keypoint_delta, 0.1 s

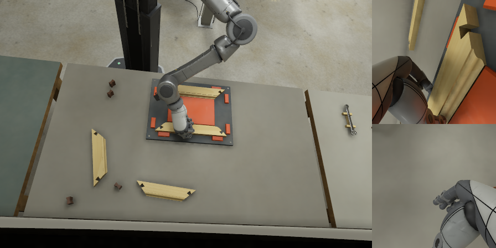R -508 398 482, 54 -17 -82, -84 -2 -55, 104, tips 9 -10 133, 25 112 135, 7 113 135, -11 113 131. L 150 925 375, 65 76 6, 4 -12 99, 24, tips 14 -22 134, 16 -76 135, 7 -48 68, -11 -47 60. Base. Camera 955, 13 91 39, 99 -14 0

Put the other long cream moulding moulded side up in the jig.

R500500500500500500500500500i500500500m500500500r500500500 L500501500500499505500500496t499504500i500496500m500500500r500500500 B500500500
